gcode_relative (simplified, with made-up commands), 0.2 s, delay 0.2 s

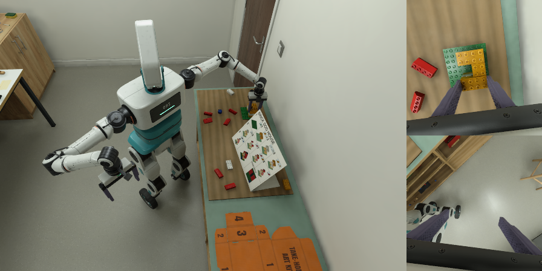R 303 -403 332, 0 0 -100, 0 -100 0, 128. L 313 668 76, 1 1 -100, 69 72 1, 62. Base. Camera 876 -525 1336, -41 47 -78, 72 69 3

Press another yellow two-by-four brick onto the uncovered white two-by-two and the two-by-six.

T2 G91 G1 X-0.4 Y-0.8 Z-2.7 A0.0 B0.0 C0.0 S52.5
